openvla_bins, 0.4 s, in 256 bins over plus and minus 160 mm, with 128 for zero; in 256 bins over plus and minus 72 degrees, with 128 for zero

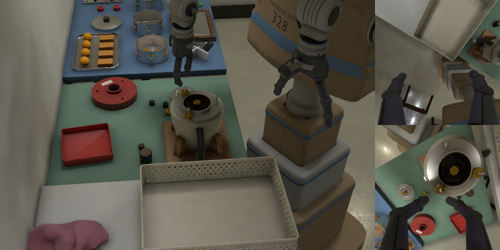R -12 -141 1532, 0 76 66, -38 61 -70, 34, tips 0 -26 146, 0 25 147. L 257 -44 1162, 0 76 65, -63 -50 59, 126, tips 0 75 146, 0 -74 147. Base. Camera 1103, 0 -76 -65

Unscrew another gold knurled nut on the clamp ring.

133 134 124 128 135 134 70 128 128 128 128 128 128 128 128 128 128 128 128 255 128 128 128 128 128 128 128 128 128
